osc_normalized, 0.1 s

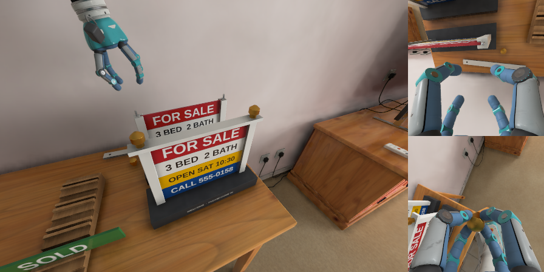R 456 -177 336, 44 11 -89, -81 -38 -45, 21, tips 0 -17 123, 17 0 123, 0 18 123, -17 0 123. L 427 392 313, 15 -14 -98, -99 -3 -15, 61, tips 0 38 123, 37 0 123, 0 -37 123, -37 0 123. Base. Head 26 37. Camera 154 38 428, 72 35 -60, 44 -90 0

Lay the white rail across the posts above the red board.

[0.000, 0.000, 0.000, 0.000, 0.000, 0.000, 0.90, 0.000, 0.000, 0.000, 0.000, 0.000, 0.000, 0.000, 0.000, 0.000, 0.000, 0.000, 0.000, 0.001, 0.017, -0.026, 0.000, 0.000, 0.000, 0.02, 0.000, 0.000, 0.000, 0.000, 0.000, 0.000, 0.000, 0.000, 0.000, 0.000, 0.000, 0.000, 0.000, 0.000, 0.000, 0.000, 0.000]
